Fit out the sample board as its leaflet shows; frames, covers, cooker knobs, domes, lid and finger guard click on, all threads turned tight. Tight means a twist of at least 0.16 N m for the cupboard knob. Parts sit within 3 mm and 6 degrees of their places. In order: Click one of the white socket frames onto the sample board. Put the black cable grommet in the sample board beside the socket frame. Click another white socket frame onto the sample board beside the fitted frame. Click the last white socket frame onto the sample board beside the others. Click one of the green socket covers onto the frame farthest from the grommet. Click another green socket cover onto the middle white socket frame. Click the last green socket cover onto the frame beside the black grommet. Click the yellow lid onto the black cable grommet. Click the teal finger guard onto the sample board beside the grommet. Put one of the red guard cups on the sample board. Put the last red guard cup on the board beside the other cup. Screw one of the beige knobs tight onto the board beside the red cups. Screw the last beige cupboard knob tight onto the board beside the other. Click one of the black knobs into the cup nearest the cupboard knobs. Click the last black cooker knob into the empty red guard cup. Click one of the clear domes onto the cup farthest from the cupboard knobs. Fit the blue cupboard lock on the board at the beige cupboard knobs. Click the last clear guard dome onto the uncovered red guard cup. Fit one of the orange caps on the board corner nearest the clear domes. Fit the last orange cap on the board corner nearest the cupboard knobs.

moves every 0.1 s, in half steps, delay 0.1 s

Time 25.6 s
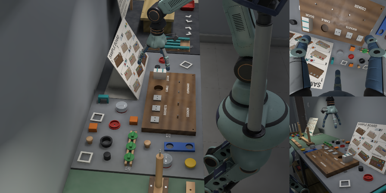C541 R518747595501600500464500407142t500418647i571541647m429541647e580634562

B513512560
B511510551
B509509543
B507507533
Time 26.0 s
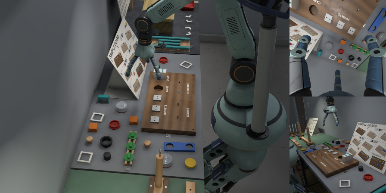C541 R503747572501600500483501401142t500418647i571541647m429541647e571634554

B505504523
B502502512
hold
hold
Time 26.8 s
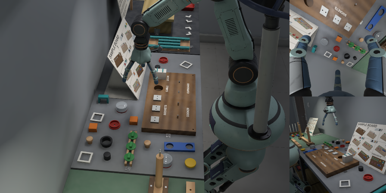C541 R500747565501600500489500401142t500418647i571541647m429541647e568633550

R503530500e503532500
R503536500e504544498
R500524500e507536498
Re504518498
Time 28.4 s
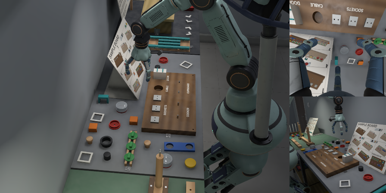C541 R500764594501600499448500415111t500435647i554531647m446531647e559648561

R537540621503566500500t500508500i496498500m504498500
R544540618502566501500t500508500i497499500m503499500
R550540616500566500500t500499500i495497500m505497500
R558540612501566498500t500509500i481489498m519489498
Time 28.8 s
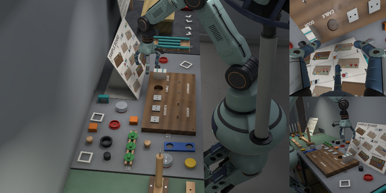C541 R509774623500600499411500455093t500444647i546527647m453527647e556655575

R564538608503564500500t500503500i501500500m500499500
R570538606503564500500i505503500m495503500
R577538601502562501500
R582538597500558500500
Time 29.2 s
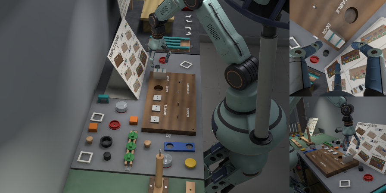C541 R523783646500600499400500502086t500447647i544525647m457525647e558662590

R589536592501554498500
R591536586501552498500
R596538582503548500500
R598540576503544500500
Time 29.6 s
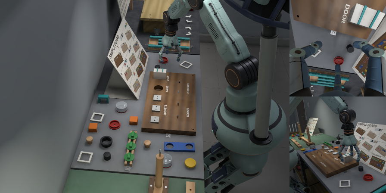C541 R542791666500600498409501542090t500447647i546527647m454527647e564670604

R590544563501536498500
R577548548500528500500
R547546528500518500500
R522540511501508498500
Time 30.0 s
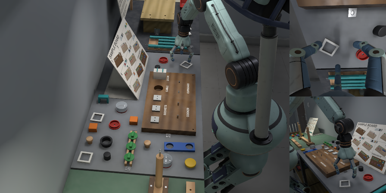C541 R560800679500600498422501563090t500447647i546527647m454527647e573678616

R527524508
R544510511
R535504507
R513502502
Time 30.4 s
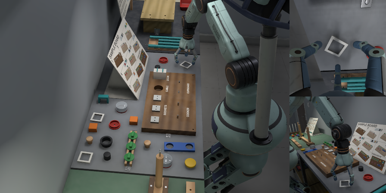C541 R567805681500600499424501564090t500447647i546527647m454527647e576682619

hold
hold
R500518497t500505500i496497500m504497500
R498536493
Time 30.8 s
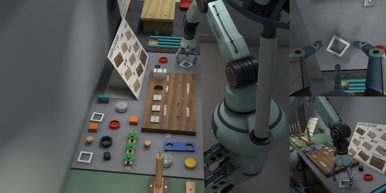C541 R568805681500600499423501564090t500447647i546527647m454527647e577682620

R496536495t500505500i496497500m504497500
R500526497t500505500i496498500m504498500
R500512500t500505500i496498500m504498500
R500504500502500501500t500505500i496498500m504498500
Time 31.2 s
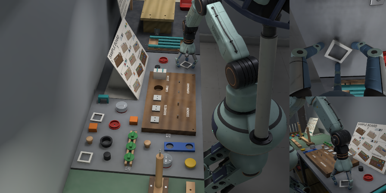C541 R567812680500600499423501564078t500454647i541523647m459523646e576686622

Rt500505500i496498500m504498500
Rt500505500i496498500m505498500
Rt500505500i496497500
Rt500505500i496497500m504498500
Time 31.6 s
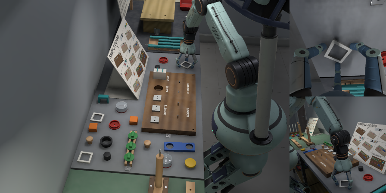C541 R567812680500600500423500564070t500459647i538522647m462522647e576686621

Rt500506500i496497500m504497500
Rt500506500i499500500m500499500
Rt500502500i498500500m501499500
Rt500506498i491495498m508496498
Rt500511497i485491496m515492496
Rt500514496i482489495m519490495
R500498500i482490495
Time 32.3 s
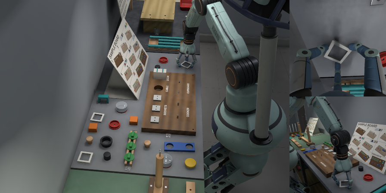C541 R567812680500600499423500564062t500464647i535520647m464520646e576686622

R500478497500498500500t500512496
R495456486500496500500
R479448449500492500500
R460454410500486500500
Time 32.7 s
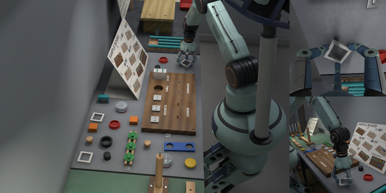C541 R567807679500600499423500563059t500466646i534519646m465520646e576682619

R451466385500482500500
R449478379498480499500
R447484377498478499500
R447486377498476499500
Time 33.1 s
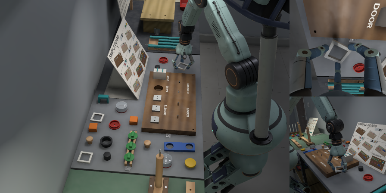C541 R557800656500600500415500553059t500466646i534519646m465520646e569667605

R446486376498474499500
R443486379497474500500
R438486380497476500500i482492495
R434486382499476502500
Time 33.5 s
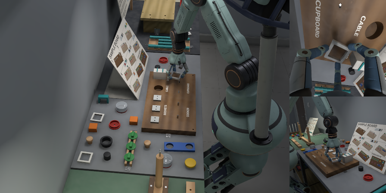C541 R546796630501600500407501536059t500466646i534519646m465520646e563658590

R426486386499476502500
R420488394497478500500
R421500408497482500500m518492495
R431516425497486500500
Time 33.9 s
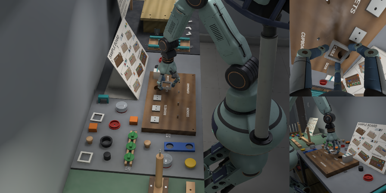C541 R531794605501600501402501520059t500466646i534519646m465520646e557654575

R455530453497492500500
R479534482
R494526498
R499514502
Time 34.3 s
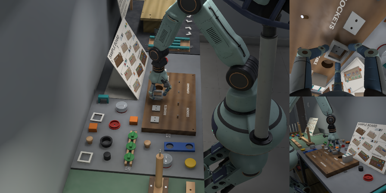C541 R521799594501600500401501513059t500466646i534519646m465520646e550658571

hold
R500502500
R500502500
R500502500500498500500
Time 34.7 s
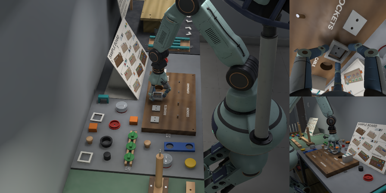C541 R521800594501600499401501513059t500466646i534519646m465520646e549659572

hold
hold
hold
R500502500t500511497i481492494m519493495
R501504498
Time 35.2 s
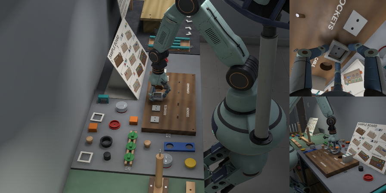C541 R521801594501600499401501512059t500466646i534519646m465520646e548659572

R501508498
R502510501
R500512500
R500512500
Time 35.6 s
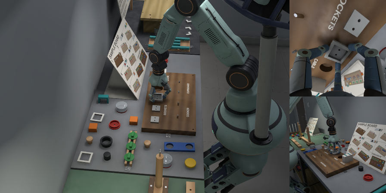C541 R521803594501600500401501512059t500466646i534520646m466521646e548660573

R500512500
R500512500
R500500500
hold
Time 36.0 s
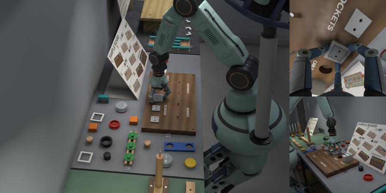C541 R521804594500600500401500512059t500466646i534520646m465521646e546661573

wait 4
Rt500510497i482493495m518493495
Rt500505499i491497498m509497498
R500500500501502498500t500499500i500500501m500500501
Rt500498500i502501500m498501500
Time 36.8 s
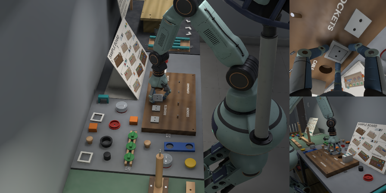C541 R521804594501600500401501512060t500466646i534520646m465521646e547661573

R500498500t500496500i503502500m497502500
R497488500t500496500i503502500m497502500
R494478501500498500500
R496484502t500495500i501500500m500499500
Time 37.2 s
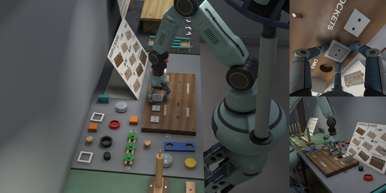C541 R521803595501600500401501513067t500462646i537522646m462523646e547661573

R499494502m501499500
R500500500i499500500
hold
Rt500506500i495497500m505497500
Rt500511500i490494500m510494500
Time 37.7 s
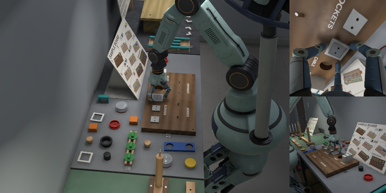C541 R520801595501600500401501512071t500457646i538522647m462522647e548659572

Rt500511500i490494500m510494500
Rt500501500i499499500m501499500
Rt500504499i494496498m506496498
Rt500503500i496498500m504498500
